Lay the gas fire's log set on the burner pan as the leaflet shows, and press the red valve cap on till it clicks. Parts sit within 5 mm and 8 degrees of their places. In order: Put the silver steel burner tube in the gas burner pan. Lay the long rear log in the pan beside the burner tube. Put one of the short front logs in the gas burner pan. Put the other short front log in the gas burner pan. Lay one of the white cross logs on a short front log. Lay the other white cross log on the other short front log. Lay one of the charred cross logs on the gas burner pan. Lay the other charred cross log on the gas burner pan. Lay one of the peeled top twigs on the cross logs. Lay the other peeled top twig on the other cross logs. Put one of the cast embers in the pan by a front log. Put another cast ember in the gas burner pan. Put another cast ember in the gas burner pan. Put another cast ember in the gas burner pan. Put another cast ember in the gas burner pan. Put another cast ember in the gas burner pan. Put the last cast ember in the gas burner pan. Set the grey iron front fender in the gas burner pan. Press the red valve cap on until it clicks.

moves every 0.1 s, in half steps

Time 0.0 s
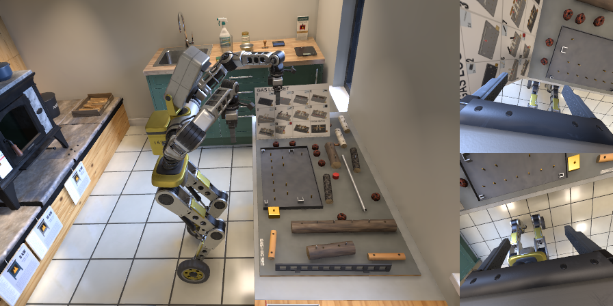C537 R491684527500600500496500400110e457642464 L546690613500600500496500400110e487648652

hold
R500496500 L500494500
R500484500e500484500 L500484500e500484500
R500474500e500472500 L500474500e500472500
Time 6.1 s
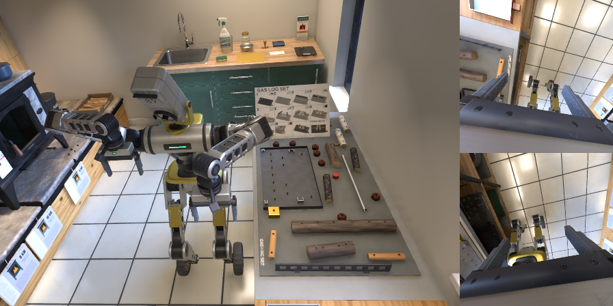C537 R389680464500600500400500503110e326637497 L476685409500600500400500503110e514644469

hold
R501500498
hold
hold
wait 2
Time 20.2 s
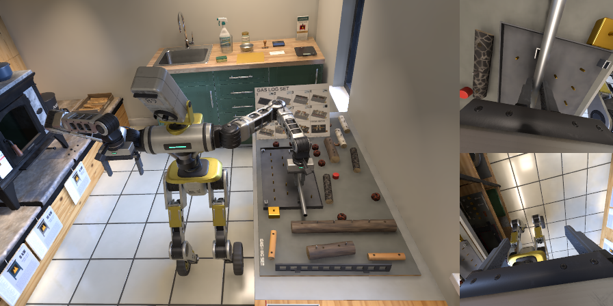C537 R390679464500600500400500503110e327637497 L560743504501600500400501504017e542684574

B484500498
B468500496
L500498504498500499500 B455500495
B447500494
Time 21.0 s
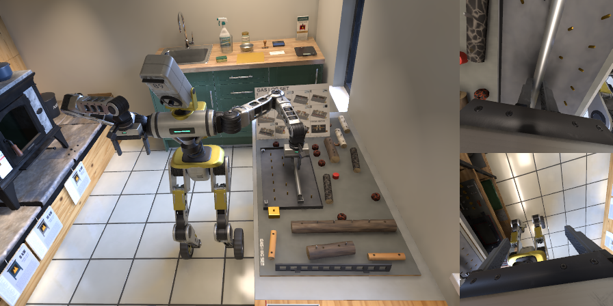C537 R389679497500600500400500505110e327637531 L560743533501600499400501506017e544684603

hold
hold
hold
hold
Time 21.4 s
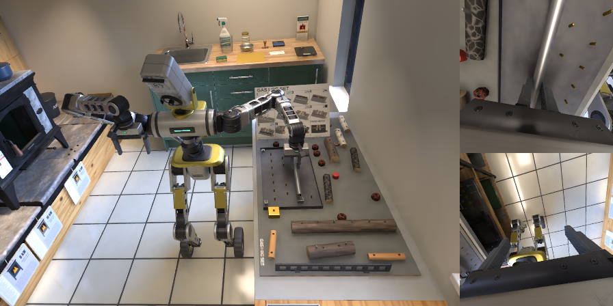C537 R389680497500600500400500505110e327637532 L560743533501600499400501506017e544684604

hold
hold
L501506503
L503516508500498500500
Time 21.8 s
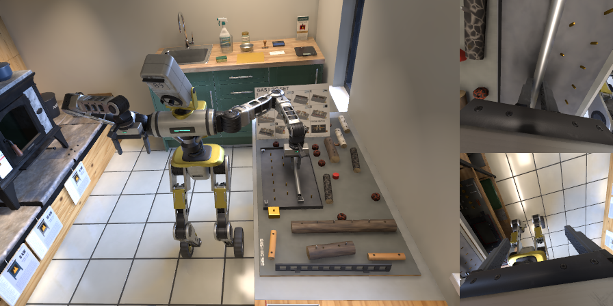C537 R389680497500600500400500505110e327637532 L560743533501600499400501506017e544684604

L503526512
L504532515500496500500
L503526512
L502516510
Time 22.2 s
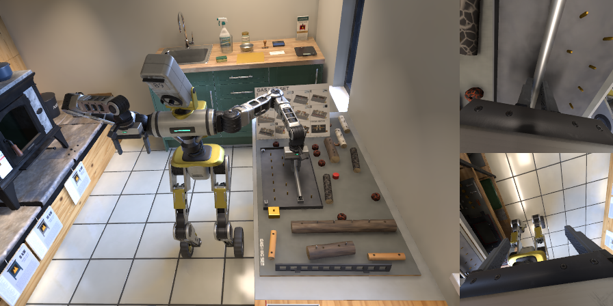C537 R389679497500600500400500505110e327637532 L561750536501600499400501504017e542685606

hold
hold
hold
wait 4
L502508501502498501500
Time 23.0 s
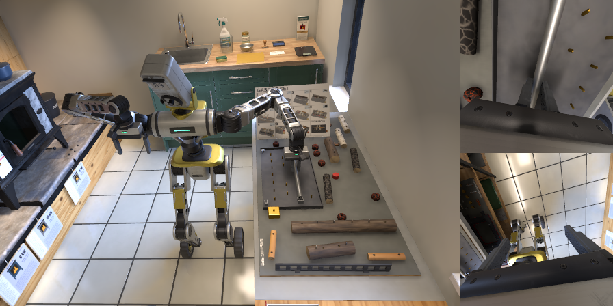C537 R389679497500600500400500505110e327637532 L561750537501600500400501504017e542685606

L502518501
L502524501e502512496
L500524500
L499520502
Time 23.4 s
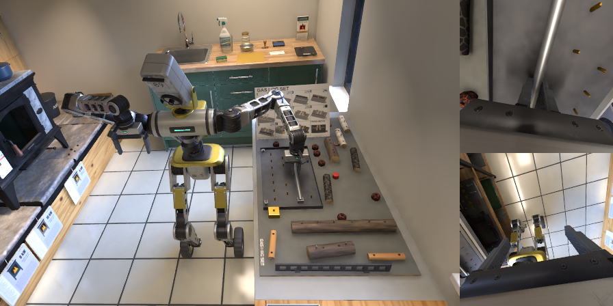C537 R389679497500600500400500505110e327637532 L561755537501600500400501503017e543686605

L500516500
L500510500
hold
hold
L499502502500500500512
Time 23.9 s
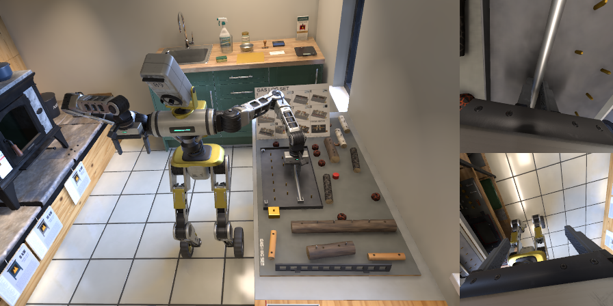C537 R389680497500600500400500505110e327637532 L561757537501600500400501503017e543687605

hold
hold
hold
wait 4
L501498498
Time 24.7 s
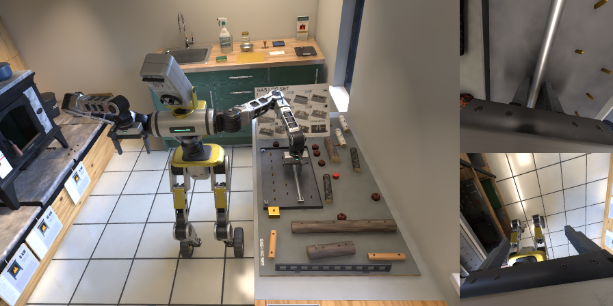C537 R389680497500600500400500505110e327637532 L561757537501600500400501503029e543687605

hold
L501500498
hold
hold
L500486500
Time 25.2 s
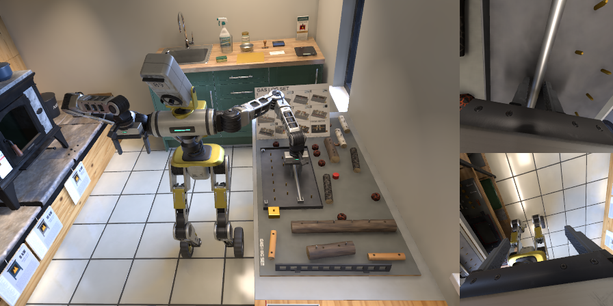C537 R389680497500600500400500505110e327637532 L561757537501600500400501503029e543687605

L502468496500502500503
L503450484500508500500
L508444464501518498505e523492475
L518458433502534496500e544496444
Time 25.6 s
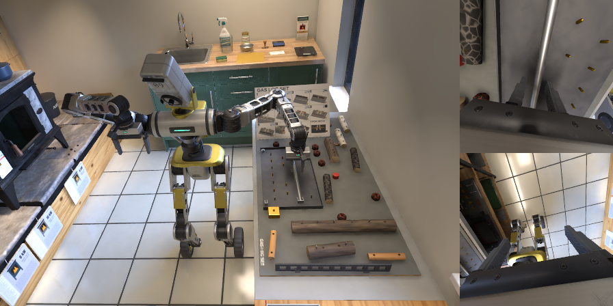C537 R389680497500600500400500505110e327637532 L562748533501600500401501510036e545685603

L528476405501550494505e558500415
L533488387502558492500e560500398
L533490383502560490505e552500390
L533490383504562491500e541500386
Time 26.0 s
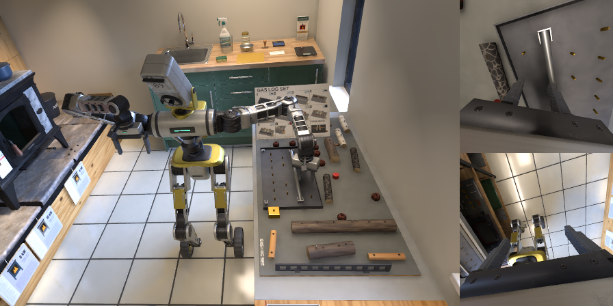C537 R389679497500600500400500505110e327637532 L569744508507600500415506553046e557685582

L533490383504562491505
L534490381504562491500
L536490382506562492506
L536490382507560490500
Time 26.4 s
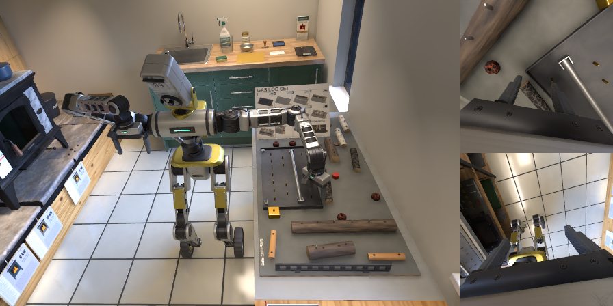C537 R389679497500600500400500505110e327637532 L577741483513599500448506585057e562684557

L535490384507560490505
L533490387507560490500
L533490394509556491500
L528492409506546492500
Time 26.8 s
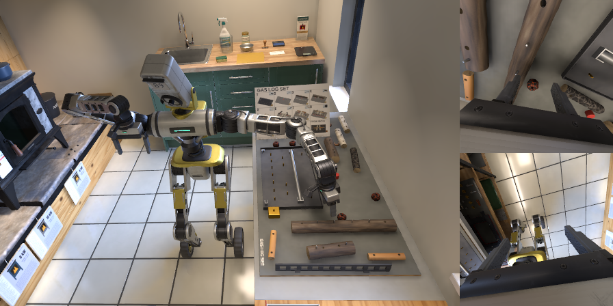C537 R389679497500600500400500505110e327637532 L583739459518598500487502599062e558685533

L523494429505536494503e471494422
L518496453503526495500
L512496470502516496500
hold
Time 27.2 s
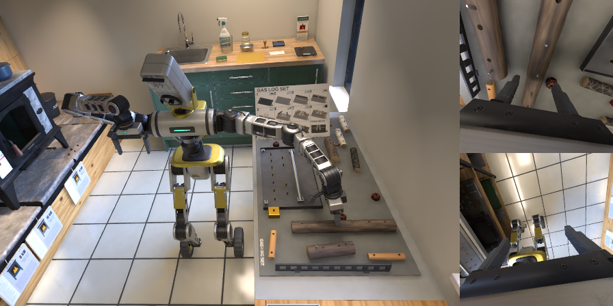C537 R389680497500600500400500505110e327637532 L586739450520598500504499600065e552684520

hold
hold
hold
L503500499
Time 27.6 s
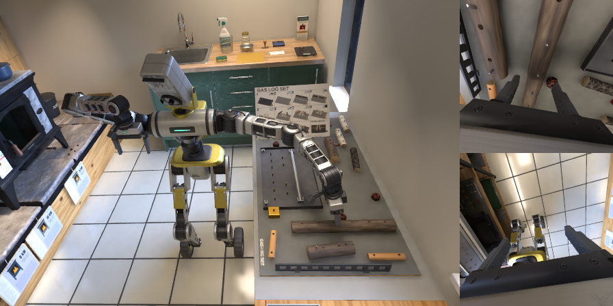C537 R389680497500600500400500505110e327637532 L586738450521598499504500600065e552684519

hold
hold
hold
L504510502
L508522502
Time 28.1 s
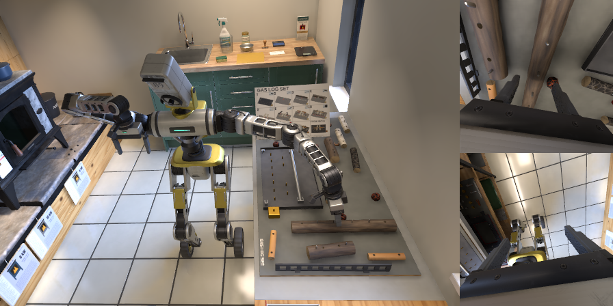C537 R389680497500600500400500505110e327637532 L587740450521598499504500600065e552685519

L513540502
L513554500
L512556499
L510550498
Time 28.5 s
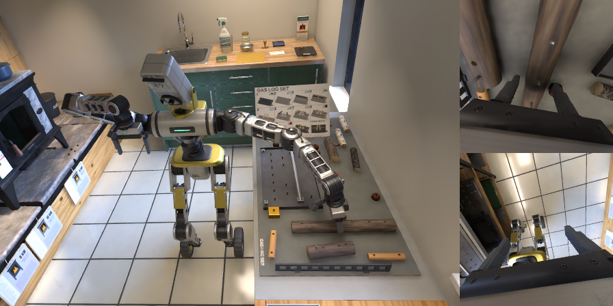C537 R389679497500600500400500505110e327637532 L590751450521598499504500600065e551688517

L507534499
L504520500
L502510501
L500504500
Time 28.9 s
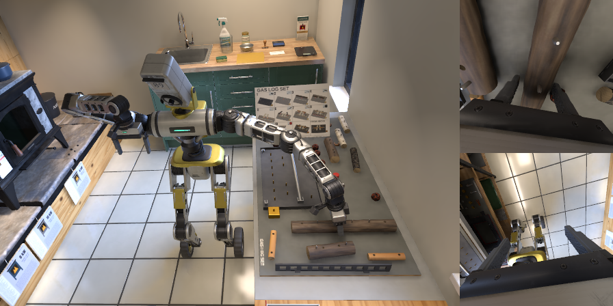C537 R389679497500600500400500505110e327637532 L590755450521598499504500600065e550691516

hold
hold
L500500500500500500460
L500500500500500500460
L500500500500500500460
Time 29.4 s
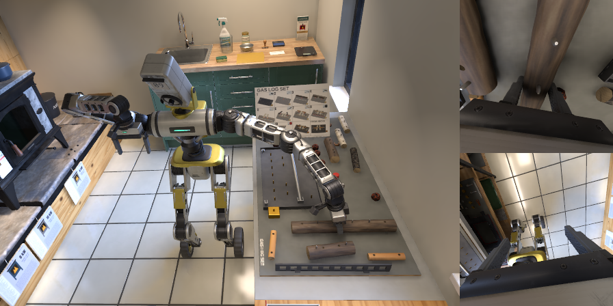C537 R389679497500600500400500505110e327637532 L590755450521598500504500600049e550691516

L501500498498500499490
L501500498498500499490
L501500498500500500490
hold
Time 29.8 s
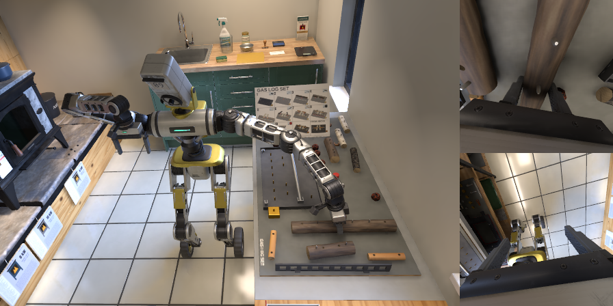C537 R389679497500600500400500505110e327637532 L590755450521598500504500600049e550691516

hold
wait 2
L501484498
L500466500
L498432508498496499500
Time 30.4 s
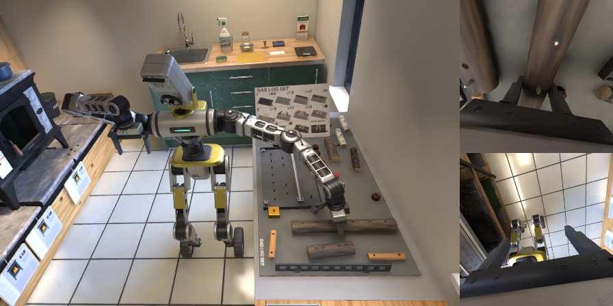C537 R389680497500600500400500505110e327637532 L591752450520598500504500600049e550690516

L495404520500488500500
L493406539499478502500
L490428555498470504500
L488454567498466504500
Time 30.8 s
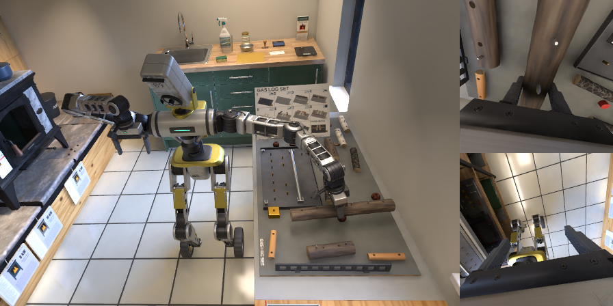C537 R389680497500600500400500505110e327637532 L589736458519598502489500599049e555684525

L485470568498466504500
L485482568499464502500
L486490566499464502500
L485494568501464503500
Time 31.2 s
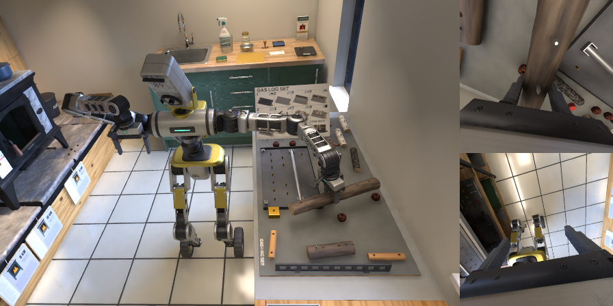C537 R389679497500600500400500505110e327637532 L586732472516599505463501593049e560684539

L485496568501464503500
L485496568501464503500
L485496568501464503500e506504558
L485494568502464501500e503508559
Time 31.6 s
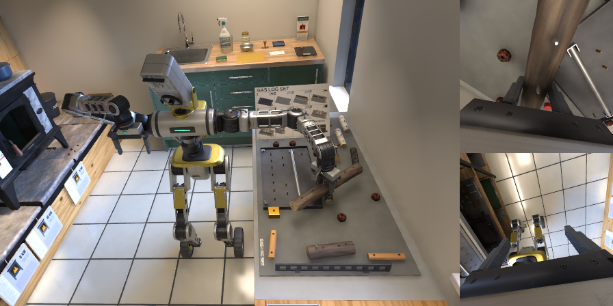C537 R389680497500600500400500505110e327637532 L583732486512599509439500579049e562684552

Re502502501 L486494566502466501500e501508558
L486494566502466501500e498504556
Re500496500 L486496566502464501500e496506556
L485496568503464499500
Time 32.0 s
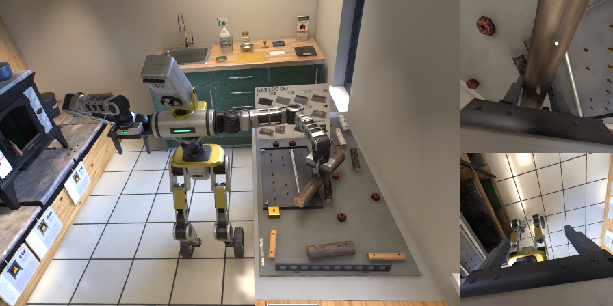C537 R389679497500600500400500505110e327637532 L581732501508599513420499560049e561685564

L486494566503464499500
L486494566504464500500
L486494566504466500500e490490555
L486496566505466498500e483476554
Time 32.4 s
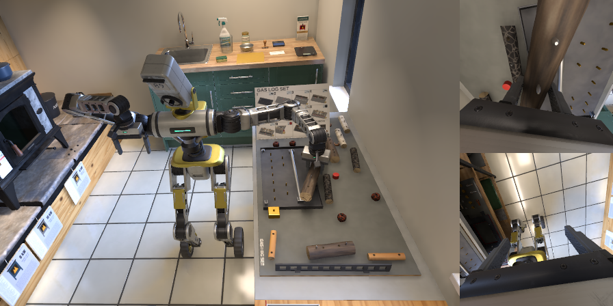C537 R389679497500600500400500505110e327637532 L578732515504599516407498537049e559685576

L486500566505466498500e481466555
L487512565505466498500e480468552
L489526561505468498500e479476543
L491542547505476498500e485490531
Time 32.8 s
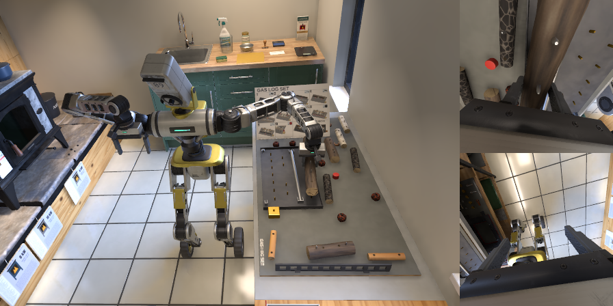C537 R389680497500600500400500505110e327637532 L575736528501598519401499512049e554679587

L494552532505484498500
L496540514503492499500
L497526505
L499508502
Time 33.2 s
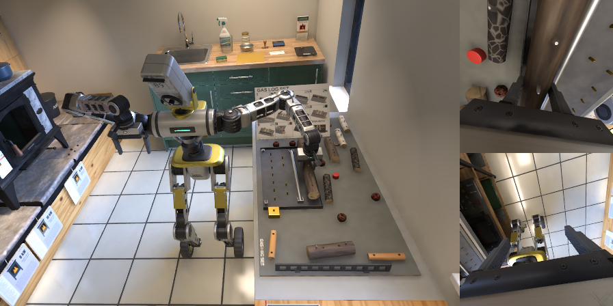C537 R389679497500600500400500505110e327637532 L574746533500598521400499504049e553679589

hold
L500494500
hold
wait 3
L497504501
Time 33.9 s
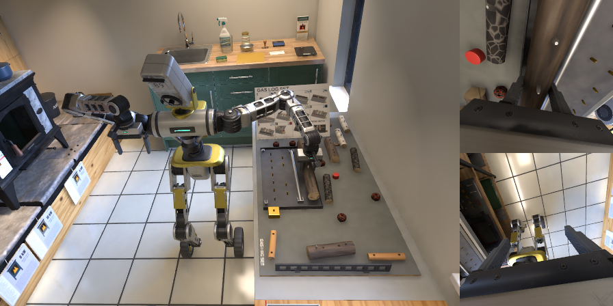C537 R389679497500600500400500505110e327637532 L574746533500598521400499504049e553679589

L498514504
L498520504
L499520502
L499518502
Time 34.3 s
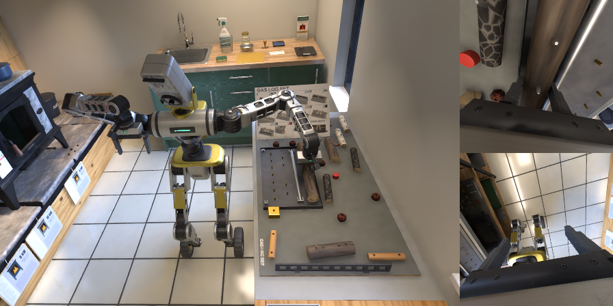C537 R389679497500600500400500505110e327637532 L574751533500598521400499504049e554679589

L500516500
hold
L498498499
hold
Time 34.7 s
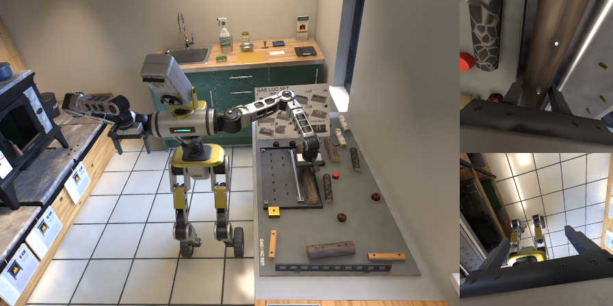C537 R389679497500600500400500505110e327637532 L574754533500598521400499504049e554679588

hold
hold
L499500502500500500510
L499500502500500500504
hold
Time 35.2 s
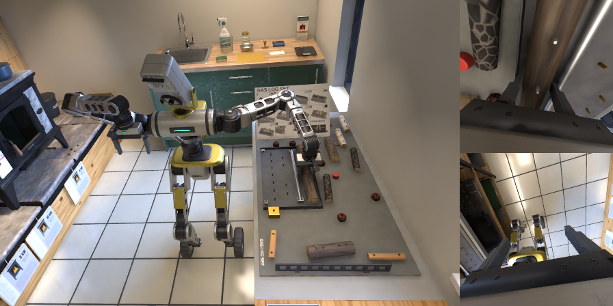C537 R389679497500600500400500505110e327637532 L573754533500598521400499504057e554679588

hold
hold
hold
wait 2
L500484496
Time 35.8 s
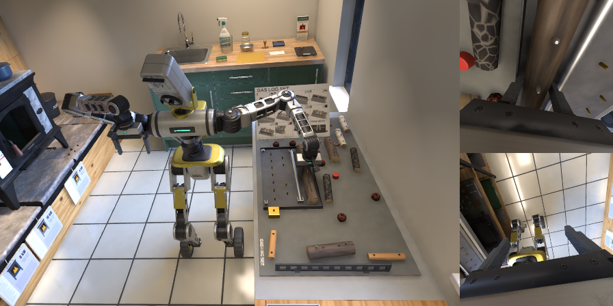C537 R389680497500600500400500505110e327637532 L574754533500598521400499504053e554679588

L501464489e500504500
L500442471499510502500e505504489
L501432447497522505503e514506471
L501448419494540508500
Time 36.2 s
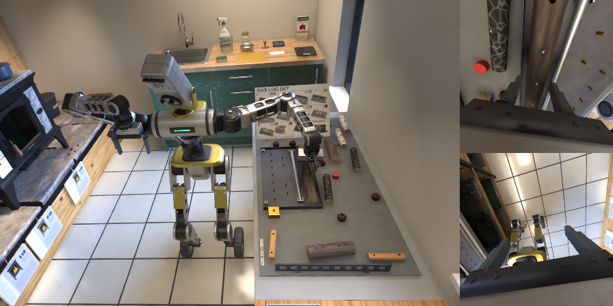C537 R389679497500600500400500505110e327637532 L574743527500598520401498511055e555680586

L503472400493554510503
L505490392493562510500
L506498390491564509503
L506500390489564508500
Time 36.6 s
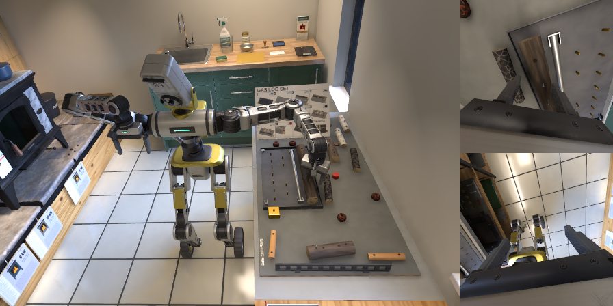C537 R389680497500600500400500505110e327637532 L575739502500599513418492557061e561682568

L504500389489564508500
L504500389490564506500
L505498392489564504505
L506498394490562502500
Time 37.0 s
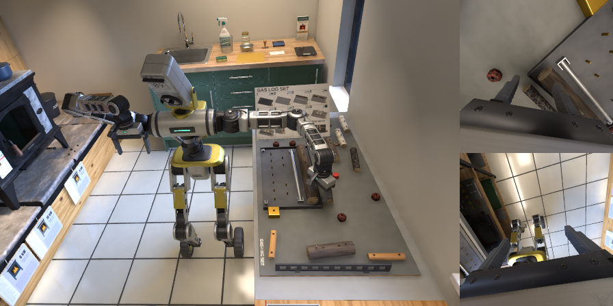C537 R389680497500600500400500505110e327637532 L576739482500600507449494586066e561684549

L506498399490560502500
L504500413491552500500
L504500431493540501500
L504500453494528499500
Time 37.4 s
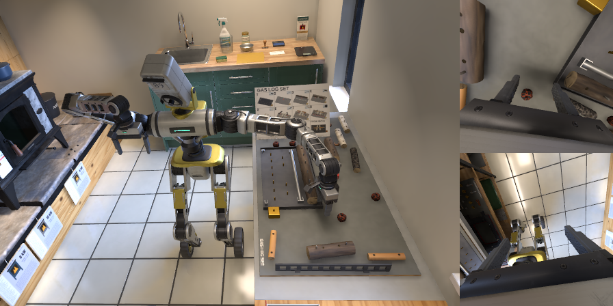C537 R389680497500600500400500505110e327637532 L577739462499600501487499599066e558686532

L503500470496516498500
L502498486498508499500
hold
L500500500
hold
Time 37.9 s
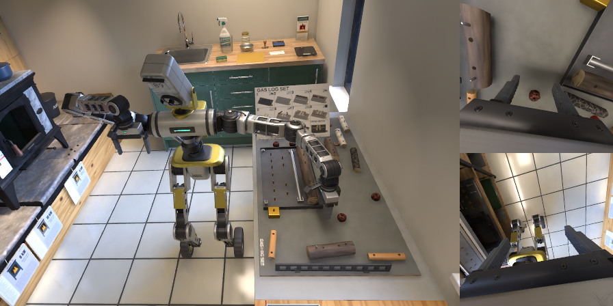C537 R389679497500600500400500505110e327637532 L577739459500600500492500600066e556687528

B502500501
B510500504
B525500511
B538501517
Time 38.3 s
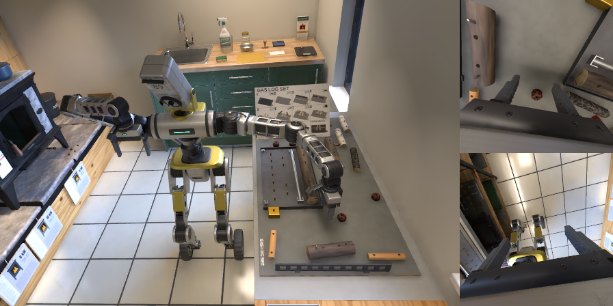C537 R390679490500600500400500503110e327637526 L579738456500600500490500600066e557687526

B543501518
B535500515
B520500508
B511500500
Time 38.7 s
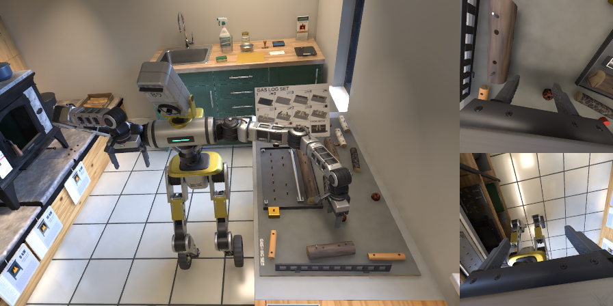C537 R393680475500600500400500500110e329637507 L583739448500600500487500599066e558687516

B518500493
B532500488
B541500485
B538499487
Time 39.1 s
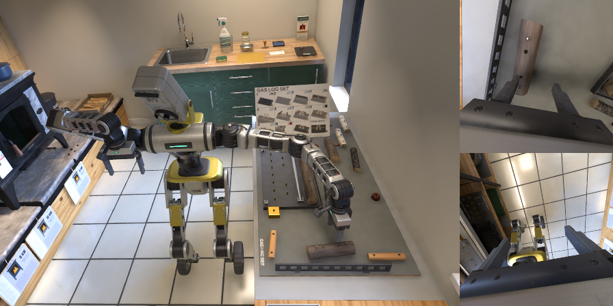C537 R390680463500600500400500503110e327637498 L579739429500600500490500600066e557687501

B524499492
hold
hold
hold
